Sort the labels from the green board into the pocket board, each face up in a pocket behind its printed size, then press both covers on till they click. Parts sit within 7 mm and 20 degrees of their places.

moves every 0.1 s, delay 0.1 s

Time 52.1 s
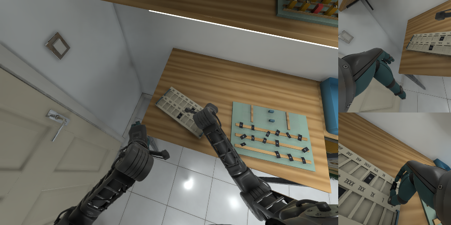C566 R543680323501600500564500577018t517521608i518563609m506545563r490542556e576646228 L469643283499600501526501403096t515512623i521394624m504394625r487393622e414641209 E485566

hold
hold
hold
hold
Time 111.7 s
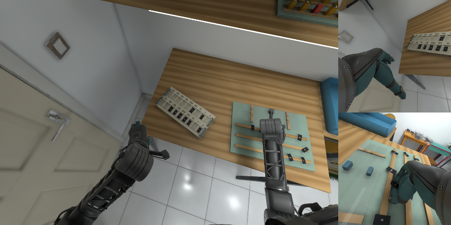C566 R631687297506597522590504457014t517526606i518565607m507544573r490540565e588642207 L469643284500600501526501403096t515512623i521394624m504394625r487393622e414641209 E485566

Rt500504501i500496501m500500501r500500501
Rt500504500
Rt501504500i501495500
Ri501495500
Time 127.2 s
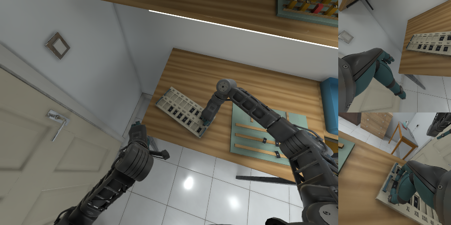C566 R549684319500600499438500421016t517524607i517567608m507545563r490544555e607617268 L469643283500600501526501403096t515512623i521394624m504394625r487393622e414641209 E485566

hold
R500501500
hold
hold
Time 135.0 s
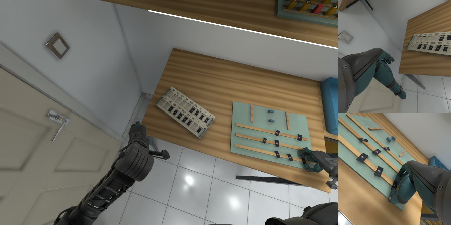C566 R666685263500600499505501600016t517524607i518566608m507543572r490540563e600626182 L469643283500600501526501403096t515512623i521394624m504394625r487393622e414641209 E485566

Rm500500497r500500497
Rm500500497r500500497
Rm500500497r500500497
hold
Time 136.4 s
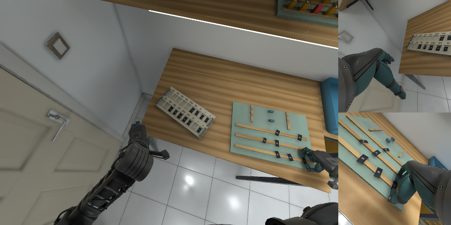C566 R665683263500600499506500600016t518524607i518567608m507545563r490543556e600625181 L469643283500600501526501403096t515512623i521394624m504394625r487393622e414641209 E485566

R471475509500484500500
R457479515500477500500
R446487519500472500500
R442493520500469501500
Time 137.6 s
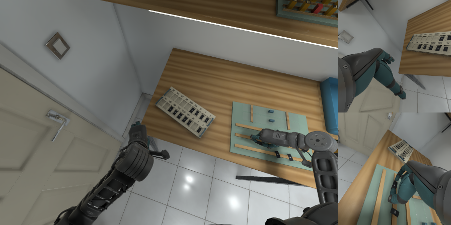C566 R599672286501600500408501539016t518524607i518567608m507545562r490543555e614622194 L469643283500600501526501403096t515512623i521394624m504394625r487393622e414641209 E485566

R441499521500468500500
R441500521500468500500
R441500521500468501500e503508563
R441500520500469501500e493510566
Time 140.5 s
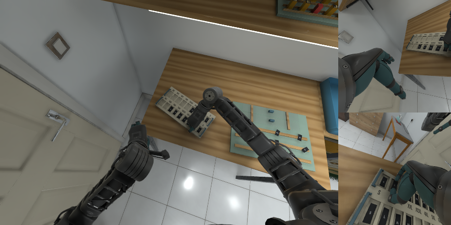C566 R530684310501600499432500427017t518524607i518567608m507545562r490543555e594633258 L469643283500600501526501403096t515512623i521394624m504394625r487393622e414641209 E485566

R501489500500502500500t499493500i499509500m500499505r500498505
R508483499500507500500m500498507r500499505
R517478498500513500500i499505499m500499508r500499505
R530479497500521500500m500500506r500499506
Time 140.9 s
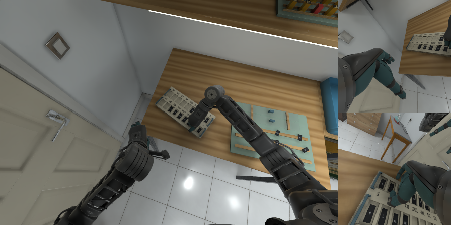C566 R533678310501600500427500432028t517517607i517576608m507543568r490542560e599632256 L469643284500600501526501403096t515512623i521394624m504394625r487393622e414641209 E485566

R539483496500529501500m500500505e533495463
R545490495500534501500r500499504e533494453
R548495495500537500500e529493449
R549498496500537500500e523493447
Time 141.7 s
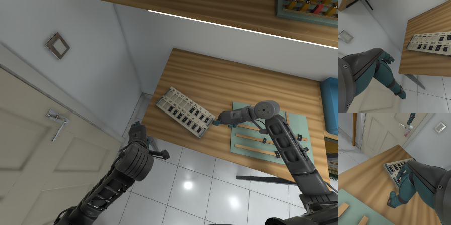C566 R571672306500600500403500525029t517516607i516577607m507543574r490540566e615627215 L469643283500600500526501403096t515512623i521394624m504394625r487393622e414641209 E485566

R549500496500537500500
R549500496500537500500
R548500497500536499500
R548501497500536499500e478507474
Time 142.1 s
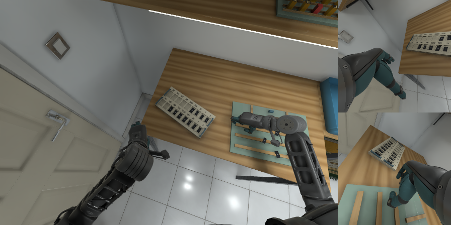C566 R589672304499600500427500568029t517516607i516577607m507543574r490540566e611628202 L469643283500600500526501403096t515512623i521394624m504394625r487393622e414641209 E485566

R548500496501537499500
R548500496500537500500
R549500496500537500500
R549501497500537500500
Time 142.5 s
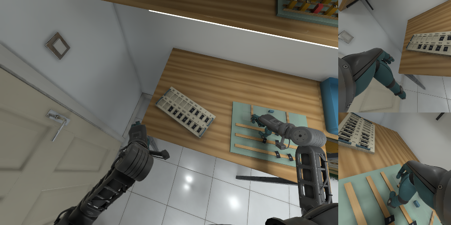C566 R613671302500600500480500598029t517516607i516577607m507543574r490540566e600631192 L469643283500600500526501403096t515512623i521394624m504394625r487393622e414641209 E485566

R547502497500537499500
R545505497500535499500e486510507
R543508498500533500500e494506508
R537512498500528500500e498504509
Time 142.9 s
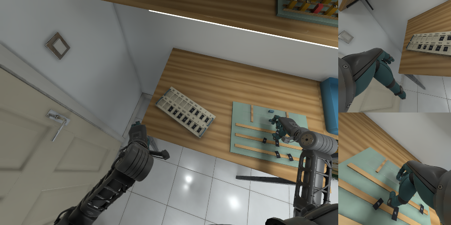C566 R631672300500600500527500596029t516516607i516577607m507543574r490540566e594635193 L469643284500600501526501403096t515512623i521394624m504394625r487393622e414641209 E485566

R528514499500522499500e503501506
R516515500500513499500e503501504
R508513500500507500500e500502504
R503507501500503500500e498502503
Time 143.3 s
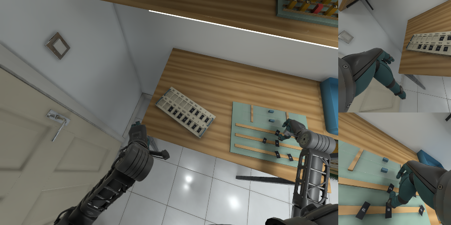C566 R644678299500600500557500582029t516516607i516577607m507543574r490540566e595636196 L469643283500600501526501403096t515512623i521394624m504394625r487393622e414641209 E485566

R500502501
hold
hold
R499507499499501500500
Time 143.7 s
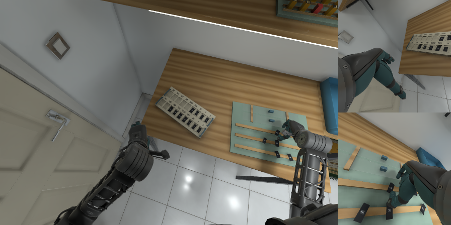C566 R644680299500600500559500581029t516516607i516577607m507543574r490540566e594636196 L469643283500600501526501403096t515512623i521394624m504394625r487393622e414641209 E485566

R499514499499502500500
R499515499
R499512499
R500507500
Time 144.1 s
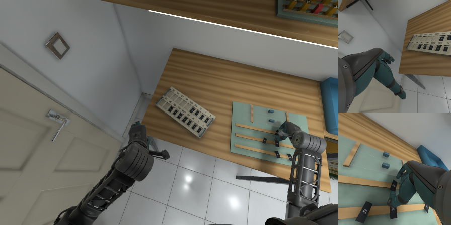C566 R644685298500600499560501580029t516516607i516577607m507543574r490540566e593637197 L469643283500600501526501403096t515512623i521394624m504394625r487393622e414641209 E485566

R500502500
hold
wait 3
Rt500506499i500495500
hold
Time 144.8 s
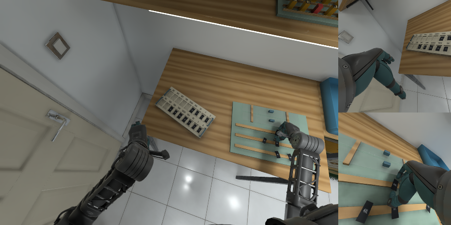C566 R644686298500600499560500580029t516517607i516577607m507543574r490540566e592637197 L469643284500600501526501403096t515512623i521394624m504394625r487393622e414641209 E485566

Ri500495500
Ri500495500
Rt500501500i500495500
Rt500499500i500495500
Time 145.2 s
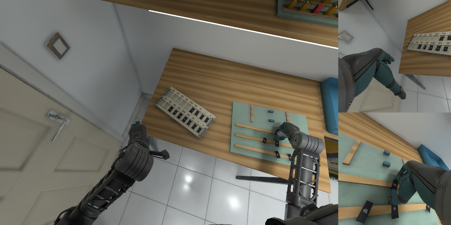C566 R644686298500600499560500580019t516522606i517570607m507543574r490540566e592637197 L469643283500600501526501403096t515512623i521394624m504394625r487393622e414641209 E485566

Rt500498500i500499500
Rt500502499i500499499m500500499
Rt501505499i501497498m500500497r500500497
Rt501506499i501495498
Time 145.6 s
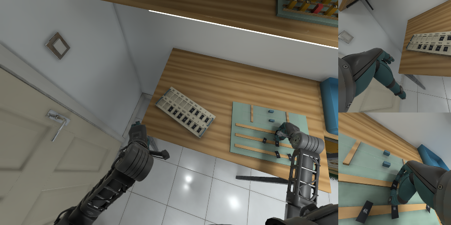C566 R644686298500600499560500580019t517522606i517569607m507543573r490540566e592637197 L469643283500600501526501403096t515512623i521394624m504394625r487393622e414641209 E485566

Rt500504499m500500497r500500497
Rm500500497r500500497
Rm500500497
Rm500500497r500500497
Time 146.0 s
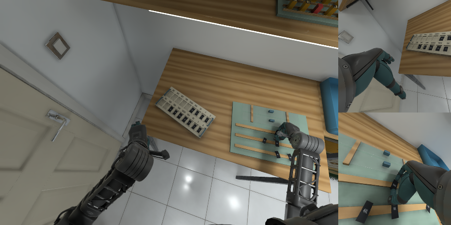C566 R644686298500600499560500580018t517523607i517569608m507543569r490540561e592637197 L469643283500600501526501403096t515512623i521394624m504394625r487393622e414641209 E485566

hold
R500497500m500500497r500501497
R500492500
R497484501500498500500m500500497r500501498
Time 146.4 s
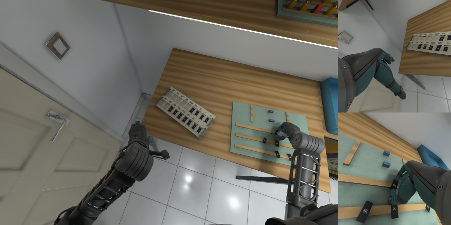C566 R644685298500600499560500580018t517523607i517569608m507543566r490541558e592637197 L469643283500600501526501403096t515512623i521394624m504394625r487393622e414641209 E485566

R491477503500494500500
R480475507500486500500m500501498r500501499
R467477511500476500500
R458483514500469500500
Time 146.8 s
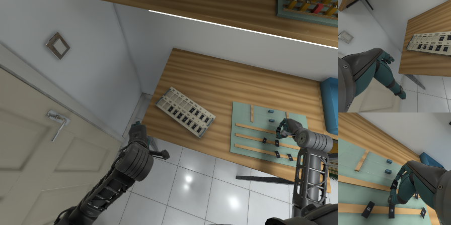C566 R636674301501600499543500590019t517523607i517569608m507544563r490542557e598634194 L469643283500600501526501403096t515512623i521394624m504394625r487393622e414641209 E485566

R454490515500466500500r500501499
R452495516500464500500
R451498516500464501500
R452500516500464501500
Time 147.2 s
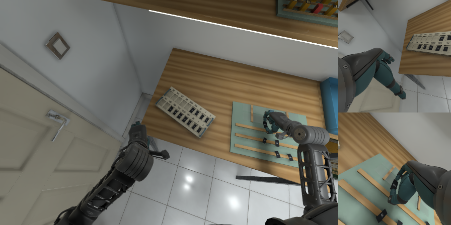C566 R618671307502600500499500600019t517523607i517569608m507544563r490543556e606629194 L469643283500600501526501403096t515512623i521394624m504394625r487393622e414641209 E485566

R452501516500464501500
R452501517500464500500
R452500517500465500500
R451500517500465501500e514496543
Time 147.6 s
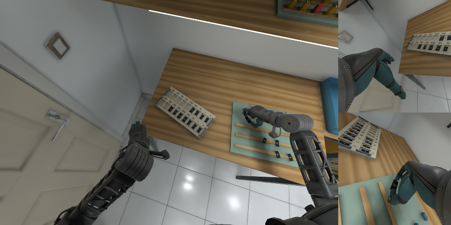C566 R595672316502600500443501582019t517523607i517569608m507544563r490543556e619623209 L469643284500600501526501403096t515512623i521394624m504394625r487393622e414641209 E485566

R452500517500465501500e509498548
R452500517500464501500
R453500517500464500500
R453500517500465500500
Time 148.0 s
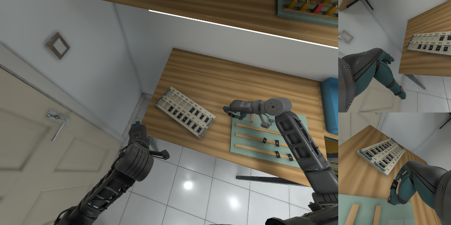C566 R574672323501600500409501541019t517523607i517569608m507544563r490543556e621622230 L469643284500600501526501403096t515512623i521394624m504394625r487393622e414641209 E485566

R453500516500465500500
R452500516500465500500
R452500517500465500500
R452500517500465501500
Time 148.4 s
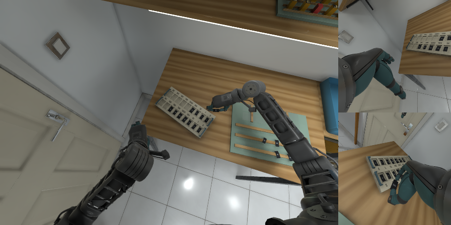C566 R554672330501600500400501490019t517523607i517569608m507544563r490543556e611623254 L469643283499600501526501403096t515512623i521394624m504394625r487393622e414641209 E485566

R452500517500465500500
R453502517500466500500
R455506517500467500500
R460511515500471500500
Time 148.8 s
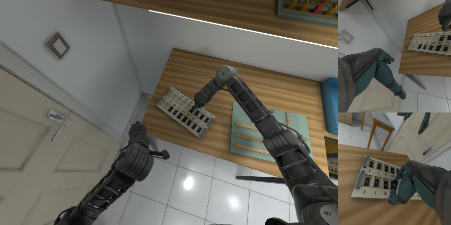C566 R536673336500600500415500448019t517523607i517569608m507544563r490543556e596623271 L469643284499600501526501403096t515512623i521394624m504394625r487393622e414641209 E485566

R468514512501476500500
R478515507501484500500t499504498i501495499m500501500
R489514504500491499500
R496511502
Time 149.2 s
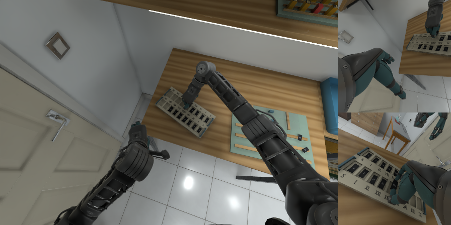C566 R524680341500600499436500423019t517523607i518570608m507545563r490543556e575618285 L469643283499600501526501403096t515512623i521394624m504394625r487393622e414641209 E485566

R499505501501499500500
hold
hold
R500500500
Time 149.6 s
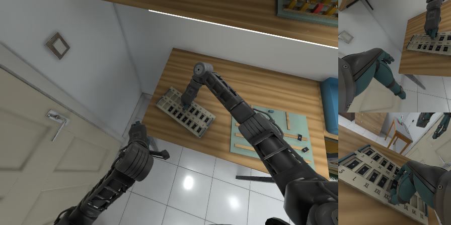C566 R523681341500600500437501423019t517523606i518570608m507545563r490543556e574618285 L469643284500600501526501403096t515512623i521394624m504394625r487393622e414641209 E485566

R499503499
R498507498499500500500
R498510498
R498509500
R500506500
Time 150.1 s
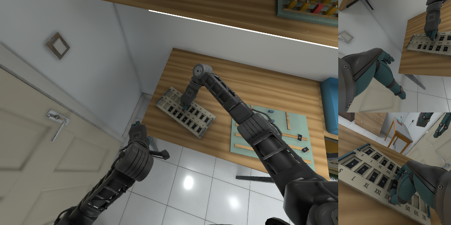C566 R523683340500600499437500423019t517523606i518570608m507545563r490543556e573619285 L469643283500600501526501403096t515512623i521394624m504394625r487393622e414641209 E485566

hold
R500501500
hold
hold
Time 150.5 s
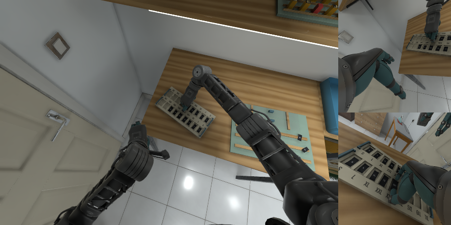C566 R523685340500600499437500423019t517523606i518570608m507545563r490543556e572619285 L469643284500600501526501403096t515512623i521394624m504394625r487393622e414641209 E485566

R500499500t499502499i500497499
R500498500t501500500i500499500
R500498500t500498500i500502500
R500497500t500495501i500505500
R500493500t498493500i499508499m500499503r500499502
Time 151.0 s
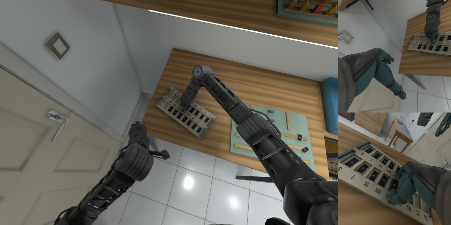C566 R523684340500600499437500423020t517522607i517571608m507545563r490543556e572619285 L469643284500600501526501403096t515512623i521394624m504394625r487393622e414641209 E485566

R501489499500501500500t499495500i499506499m500499506r500498506
R507482495500506501500i499503499r500497507
R516477490500512501500m500500506r500498506
R528479483500522500500m500499505r500500504
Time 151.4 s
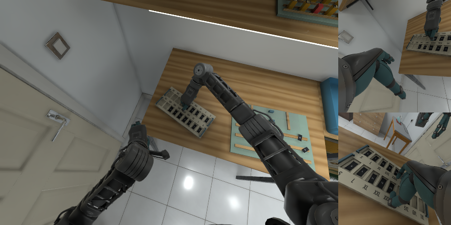C566 R523680340500600500434500425029t516517607i516577608m507544568r490541561e576620283 L469643284500600501526501403096t515512623i521394624m504394625r487393622e414641209 E485566

R537484477500530500500m500499505r500500503
R544490472499535500500
R547495470499536501500
R546499471500535501500
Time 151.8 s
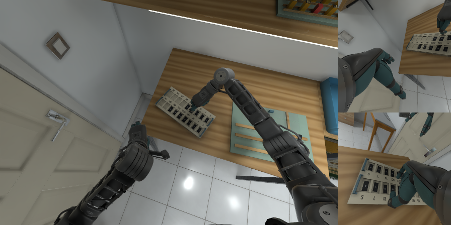C566 R541672329501600500407501464029t516516607i516577607m507543574r490540565e606624260 L469643283500600500526501403096t515512623i521394624m504394625r487393622e414641209 E485566

R544500472500534501500
R542500474499532501500
R540500474499529500500e525491441
R541501474500529500500e506505434
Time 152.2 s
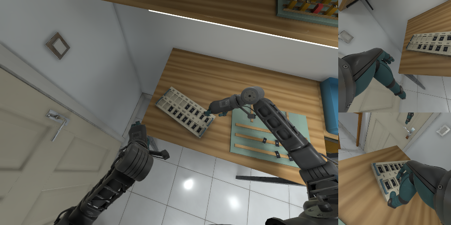C566 R557671319500600500400500507029t516516607i516577607m507543574r490540566e620620241 L469643283500600500526501403096t515512623i521394624m504394625r487393622e414641209 E485566

R546502470500531500500e497506426
R553502467499533500500e494499423
R558501466500533500500e488494426
R559501465500533500500
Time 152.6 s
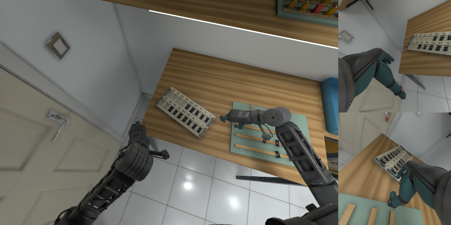C566 R577672306499600500414499550029t516516607i516577607m507543574r490540566e621621211 L469643283500600500526500403096t515512623i521394624m504394625r487393622e414641209 E485566

R558501465499531499500
R558500465499529499500
R558500466500527499500e463501457
R557502465500525500500e460506466
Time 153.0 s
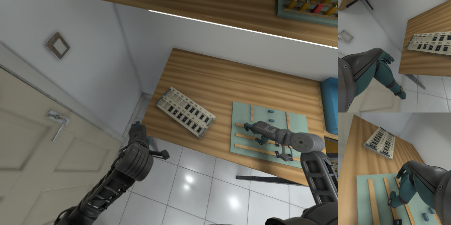C566 R602671291500600500446500584029t516516607i516577607m507543574r490540566e612617184 L469643284500600500526501403096t515512623i521394624m504394625r487393622e414641209 E485566

R553505467500523500500e469502475
R551508470500521500500
R542513476500517499500
R530517481499512499500
